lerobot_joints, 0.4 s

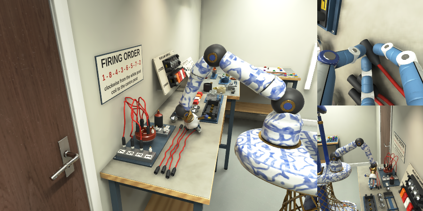R joints 7 54 -3 105 -61 49 -28, 447 -243 19, -21 -67 -71, 22 68 -71, 15, tips 0 -16 147, 14 6 149, -15 1 149. Torso joints 579. Base. Camera 271 894 623, 32 -87 -37, -94 -34 -3
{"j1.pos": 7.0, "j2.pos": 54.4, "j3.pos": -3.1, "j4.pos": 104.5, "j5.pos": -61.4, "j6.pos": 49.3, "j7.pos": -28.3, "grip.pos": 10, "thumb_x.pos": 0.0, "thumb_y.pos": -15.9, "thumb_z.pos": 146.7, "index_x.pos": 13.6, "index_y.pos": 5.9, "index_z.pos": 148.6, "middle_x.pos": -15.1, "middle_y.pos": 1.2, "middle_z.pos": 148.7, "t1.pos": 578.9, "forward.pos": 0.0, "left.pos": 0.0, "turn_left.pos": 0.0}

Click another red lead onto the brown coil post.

{"j1.pos": 7.1, "j2.pos": 54.4, "j3.pos": -3.1, "j4.pos": 104.5, "j5.pos": -61.3, "j6.pos": 49.3, "j7.pos": -28.3, "grip.pos": 11, "thumb_x.pos": 0.0, "thumb_y.pos": -15.8, "thumb_z.pos": 146.7, "index_x.pos": 9.3, "index_y.pos": 5.7, "index_z.pos": 147.1, "middle_x.pos": -6.8, "middle_y.pos": 20.3, "middle_z.pos": 144.3, "t1.pos": 578.9, "forward.pos": 0.0, "left.pos": 0.0, "turn_left.pos": 0.0}
